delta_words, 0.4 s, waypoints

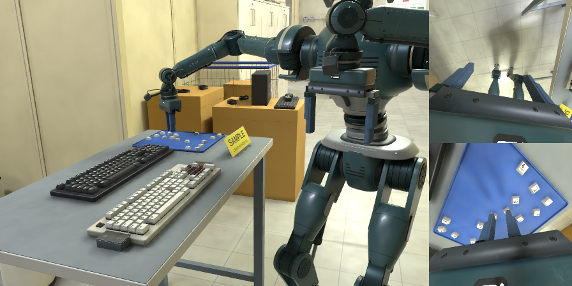R -185 365 1510, 0 100 0, -48 0 87, 23. L 233 191 725, 0 100 0, -72 0 70, 110. Base. Camera 419, -1 28 96, 100 3 0

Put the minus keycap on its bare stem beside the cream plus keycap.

R left 18 down 17 away 91 cw 9 L right 0 B500500500
